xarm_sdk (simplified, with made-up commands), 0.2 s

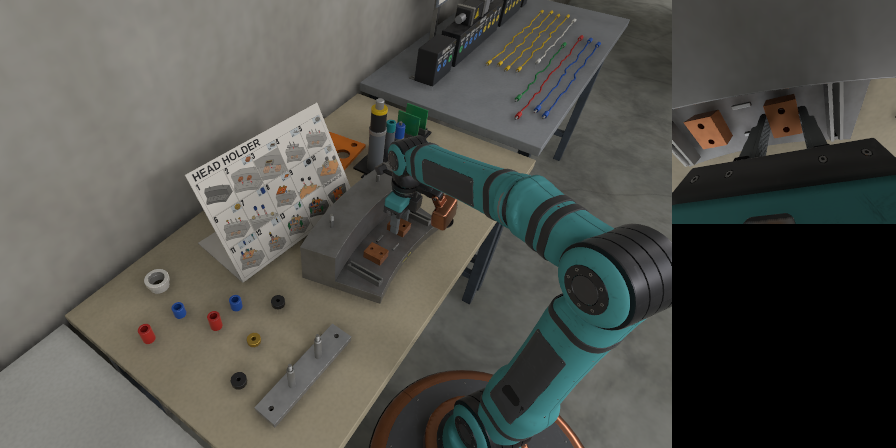R 541 27 57, 1 1 -100, 56 -83 0, 40. Base. Camera -211 488 949, 65 -24 -72, -35 -94 1
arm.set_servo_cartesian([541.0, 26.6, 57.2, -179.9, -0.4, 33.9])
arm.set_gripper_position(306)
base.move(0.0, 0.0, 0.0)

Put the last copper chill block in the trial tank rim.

arm.set_servo_cartesian([541.7, 26.7, 50.9, -180.0, -0.5, 33.9])
arm.set_gripper_position(0)
base.move(0.0, 0.3, 0.0)
